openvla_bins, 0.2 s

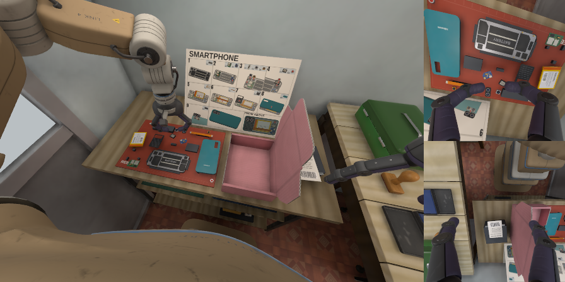R 289 82 264, 0 60 80, -97 -20 15, 126, tips 0 -74 146, 0 74 147. L -140 -36 567, -3 60 80, -100 4 -7, 31, tips 0 25 129, 0 -23 129. Base. Camera 538, 0 -59 -80

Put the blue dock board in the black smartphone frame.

128 128 128 128 128 128 255 128 128 128 128 128 128 136 136 156 128 107 105 68 128 129 129 128 124 129 128 128 128
